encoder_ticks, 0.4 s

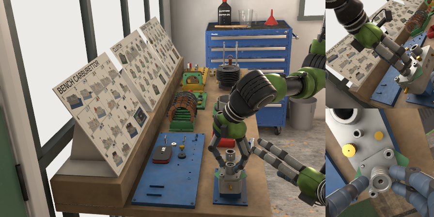R joints -41 7 95 -37 -88 -112, 459 21 94, -3 0 -100, -86 51 2, 26, tips 0 -22 145, 12 20 146, -12 21 147. L joints 31 -19 101 59 -108 -63, 380 136 163, 56 -83 6, -51 -40 -76, 126, tips 0 75 145, 12 -74 147, -12 -74 147. Torso joints 776. Base. Camera 622 869 608, 1 -93 -37, -100 1 -6
1584,2126,3123,1630,1045,770,26,0,-22,145,12,20,146,-12,21,147,2404,1830,3198,2715,819,1327,126,0,75,145,12,-74,147,-12,-74,147,776,0,0,2048

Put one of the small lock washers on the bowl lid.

1584,2127,3129,1630,1040,767,33,0,-25,145,12,24,146,-12,25,147,2405,1830,3198,2716,818,1327,126,0,75,145,12,-74,147,-12,-74,147,776,0,0,2048
